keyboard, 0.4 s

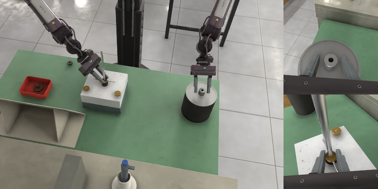R -143 1107 918, 67 63 -38, -50 1 -86, 23. L 330 1092 849, -1 64 -77, -100 -1 0, 50. Base. Camera 2025, 3 80 60, 100 -4 0

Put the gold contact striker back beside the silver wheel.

R> z21 L> w1 x40
